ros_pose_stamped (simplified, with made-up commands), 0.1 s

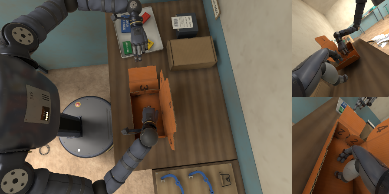R 495 -49 17, 1 -1 -100, 17 99 -1, 32, tips 12 19 124, 23 65 124, 6 67 124, -10 41 60, -22 40 54. L 482 250 121, 2 -53 -85, -2 85 -53, 47, tips 15 -16 124, 24 -78 125, 6 -78 125, -10 -41 66, -21 -39 59. Base. Camera 474 -149 902, 3 23 -97, 99 -12 0
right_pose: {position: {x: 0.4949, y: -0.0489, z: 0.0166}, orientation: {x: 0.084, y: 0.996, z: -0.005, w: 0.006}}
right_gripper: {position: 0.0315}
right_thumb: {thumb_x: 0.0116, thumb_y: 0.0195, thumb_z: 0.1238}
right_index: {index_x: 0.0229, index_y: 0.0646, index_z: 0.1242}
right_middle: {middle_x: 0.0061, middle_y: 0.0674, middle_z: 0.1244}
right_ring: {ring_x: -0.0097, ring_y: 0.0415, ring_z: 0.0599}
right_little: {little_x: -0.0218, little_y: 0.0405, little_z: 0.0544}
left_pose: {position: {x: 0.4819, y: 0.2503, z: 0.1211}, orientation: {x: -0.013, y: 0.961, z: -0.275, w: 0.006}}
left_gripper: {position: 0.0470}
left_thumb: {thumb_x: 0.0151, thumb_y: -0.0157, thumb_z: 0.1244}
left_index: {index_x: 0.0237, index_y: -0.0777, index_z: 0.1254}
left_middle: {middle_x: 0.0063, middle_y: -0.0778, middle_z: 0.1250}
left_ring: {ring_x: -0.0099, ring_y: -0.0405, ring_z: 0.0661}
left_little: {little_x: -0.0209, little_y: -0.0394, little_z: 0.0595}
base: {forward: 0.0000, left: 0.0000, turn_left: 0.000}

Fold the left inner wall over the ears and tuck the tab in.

right_pose: {position: {x: 0.4938, y: -0.0493, z: -0.0035}, orientation: {x: 0.084, y: 0.997, z: 0.000, w: -0.001}}
right_gripper: {position: 0.0164}
right_thumb: {thumb_x: 0.0156, thumb_y: 0.0310, thumb_z: 0.1228}
right_index: {index_x: 0.0229, index_y: 0.0667, index_z: 0.1242}
right_middle: {middle_x: 0.0061, middle_y: 0.0664, middle_z: 0.1244}
right_ring: {ring_x: -0.0097, ring_y: 0.0420, ring_z: 0.0584}
right_little: {little_x: -0.0211, little_y: 0.0407, little_z: 0.0541}
left_pose: {position: {x: 0.4832, y: 0.2516, z: 0.0914}, orientation: {x: -0.004, y: 0.955, z: -0.297, w: 0.002}}
left_gripper: {position: 0.0472}
left_thumb: {thumb_x: 0.0153, thumb_y: -0.0163, thumb_z: 0.1245}
left_index: {index_x: 0.0237, index_y: -0.0778, index_z: 0.1253}
left_middle: {middle_x: 0.0062, middle_y: -0.0781, middle_z: 0.1250}
left_ring: {ring_x: -0.0100, ring_y: -0.0403, ring_z: 0.0659}
left_little: {little_x: -0.0212, little_y: -0.0397, little_z: 0.0596}
